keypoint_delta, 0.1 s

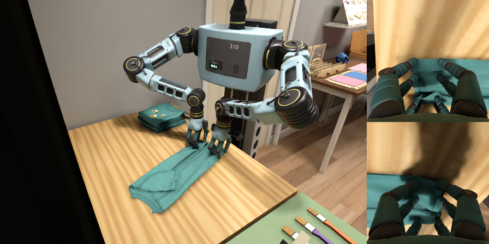R 66 631 913, 5 100 -4, 60 0 80, 37, tips 18 -27 131, 19 27 131, -19 27 131, -19 -27 131. L 156 633 844, -5 100 4, -61 0 -80, 38, tips 19 27 131, 19 -27 131, -19 -27 131, -19 26 131. Base. Camera 651, 0 50 87, 100 0 0

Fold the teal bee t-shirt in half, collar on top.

R500501500498499496503499503t500499499i500500500m500500500r500500500 L500502500t500500500i500500500m500500500r500501501 B500500500
